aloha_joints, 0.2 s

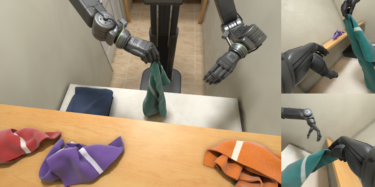R joints 125 29 -133 94 14 26 95, 549 -1 516, 11 41 -91, 24 88 42, 0, tips 13 45 103, 13 55 105, 5 38 53, -8 36 47, -18 35 43. L joints 15 31 7 115 69 -67 -12, 531 219 424, 31 -47 -82, -76 39 -52, 66, tips 12 0 104, 17 -78 106, 4 -79 106, -10 -79 102, -23 -80 90. Torso joints 934. Base. Camera 919 52 977, -45 -15 -88, -15 98 -9
[0.269, 0.542, 0.117, 2.005, 1.210, -1.165, -0.202, 0.81, 0.012, 0.000, 0.104, 0.017, -0.078, 0.106, 0.004, -0.079, 0.106, -0.010, -0.079, 0.102, -0.023, -0.080, 0.090, 2.181, 0.514, -2.325, 1.640, 0.242, 0.458, 1.651, 0.00, 0.013, 0.045, 0.103, 0.013, 0.055, 0.105, 0.005, 0.038, 0.053, -0.008, 0.036, 0.047, -0.018, 0.035, 0.043, 0.934, 0.000, 0.000, 0.000]

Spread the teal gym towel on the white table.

[0.238, 0.508, 0.107, 2.018, 1.151, -1.180, -0.030, 0.82, 0.012, 0.000, 0.104, 0.017, -0.079, 0.106, 0.004, -0.079, 0.106, -0.010, -0.079, 0.102, -0.023, -0.080, 0.090, 2.180, 0.514, -2.325, 1.639, 0.242, 0.459, 1.651, 0.00, 0.020, 0.081, 0.076, 0.021, 0.016, 0.081, 0.005, 0.038, 0.053, -0.009, 0.035, 0.047, -0.018, 0.035, 0.043, 0.934, 0.000, 0.000, 0.000]
